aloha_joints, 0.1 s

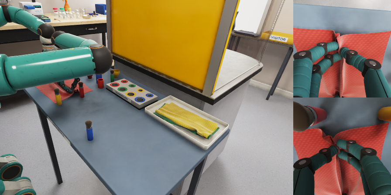R joints 116 51 -74 117 94 -89 -86, 419 -46 28, 0 -1 -100, -100 2 0, 0, tips 0 -16 144, 12 -2 146, -12 -1 144. L joints 123 68 -86 123 -81 79 80, 428 129 30, -1 -1 -100, 100 -1 -1, 0, tips 0 4 145, 12 -15 145, -12 -6 147. Torso joints 343. Base. Camera 82 -841 470, 65 57 -50, 69 -72 7
[2.148, 1.180, -1.505, 2.138, -1.413, 1.386, 1.398, 0.00, 0.000, 0.004, 0.145, 0.012, -0.015, 0.145, -0.012, -0.006, 0.147, 2.025, 0.886, -1.293, 2.044, 1.638, -1.557, -1.509, 0.00, 0.000, -0.016, 0.144, 0.012, -0.002, 0.146, -0.012, -0.001, 0.144, 0.343, 0.000, 0.000, 0.000]

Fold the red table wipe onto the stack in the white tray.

[2.157, 1.184, -1.498, 2.133, -1.398, 1.399, 1.394, 0.00, 0.000, -0.002, 0.142, 0.012, -0.014, 0.145, -0.012, 0.002, 0.144, 2.036, 0.885, -1.285, 2.037, 1.652, -1.567, -1.512, 0.00, 0.000, -0.013, 0.143, 0.012, -0.006, 0.144, -0.012, -0.002, 0.144, 0.343, 0.000, 0.000, 0.000]
